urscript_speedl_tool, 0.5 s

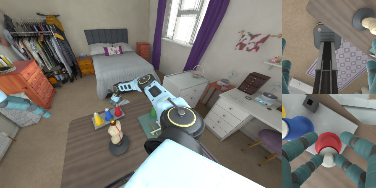R -231 614 611, -32 93 17, 43 -1 90, 29, tips 19 -22 131, 19 23 131, -19 15 130, -19 -16 130. L -322 224 126, 0 100 0, 50 0 87, 112, tips 19 66 131, 19 -66 131, -19 -66 131, -19 66 131. Base. Head -60 39. Camera 771, 1 64 77, 100 -1 0

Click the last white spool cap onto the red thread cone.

speedl(in_tool([-0.009, -0.001, 0.021, 0.00, 0.00, 0.00]), a=5) # right
rq_move(189) # right
set_thumb([0.000, 0.000, 0.000]) # right
set_index([0.000, 0.000, 0.000]) # right
set_middle([0.000, 0.000, 0.000]) # right
set_ring([0.000, 0.000, 0.000]) # right
speedl(in_tool([-0.001, -0.001, 0.000, 0.00, 0.00, 0.00]), a=5) # left
rq_move(0) # left
set_thumb([0.000, 0.000, 0.000]) # left
set_index([0.000, 0.000, 0.000]) # left
set_middle([0.000, 0.000, 0.000]) # left
set_ring([0.000, 0.000, 0.000]) # left
set_base([0.000, 0.000, 0.000])
set_head([0.00, 0.00])
